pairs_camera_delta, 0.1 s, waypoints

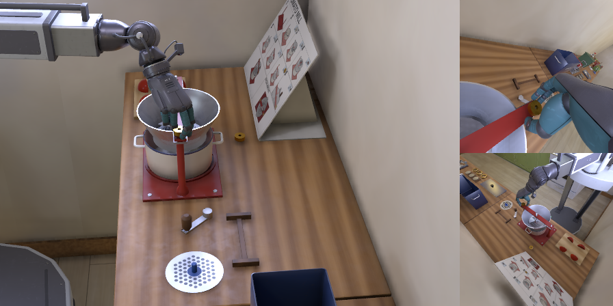R -120 -59 1710, -1 81 59, 60 47 -64, 36, tips 15 22 122, 24 73 123, 7 73 123, -9 31 77, -18 32 69. Base. Camera 1142, 0 -81 -58

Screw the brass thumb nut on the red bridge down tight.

position x=-1 y=+0 z=-1 rotation rx=-0.2 ry=-31.7 rz=-23.8 grip=-1 thumb thumb_x=+0 thumb_y=-1 thumb_z=-1 index index_x=+0 index_y=+0 index_z=+0 middle middle_x=+0 middle_y=+0 middle_z=+0 ring ring_x=+0 ring_y=+0 ring_z=+0 little little_x=+0 little_y=+1 little_z=+1 | base forward=+0 left=+1 turn_left=+0.0
